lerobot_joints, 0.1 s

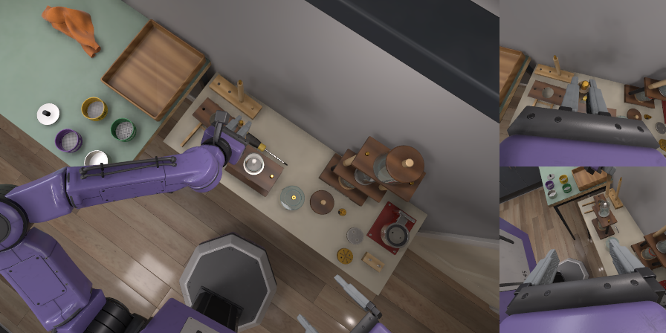R joints 144 84 75 140 113 73 -30, 328 -124 1214, 23 70 -67, 94 -33 -2, 94. L joints 138 48 43 116 50 53 62, 605 199 1092, 75 -6 -65, -8 -100 0, 18. Torso joints 767. Base. Camera 428 89 1794, 13 6 -99, 45 -89 0
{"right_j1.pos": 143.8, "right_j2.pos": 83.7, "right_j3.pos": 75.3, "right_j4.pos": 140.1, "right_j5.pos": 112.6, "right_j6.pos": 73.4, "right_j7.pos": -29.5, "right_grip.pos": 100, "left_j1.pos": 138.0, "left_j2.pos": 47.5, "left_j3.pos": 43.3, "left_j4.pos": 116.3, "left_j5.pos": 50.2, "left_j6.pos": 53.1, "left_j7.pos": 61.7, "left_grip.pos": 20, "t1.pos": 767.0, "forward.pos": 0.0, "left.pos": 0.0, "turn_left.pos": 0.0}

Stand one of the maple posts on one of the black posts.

{"right_j1.pos": 143.8, "right_j2.pos": 83.7, "right_j3.pos": 75.3, "right_j4.pos": 140.0, "right_j5.pos": 112.6, "right_j6.pos": 73.4, "right_j7.pos": -29.5, "right_grip.pos": 100, "left_j1.pos": 142.9, "left_j2.pos": 52.2, "left_j3.pos": 41.2, "left_j4.pos": 125.1, "left_j5.pos": 47.3, "left_j6.pos": 56.9, "left_j7.pos": 62.7, "left_grip.pos": 0, "t1.pos": 766.9, "forward.pos": -0.1, "left.pos": 0.0, "turn_left.pos": 0.0}
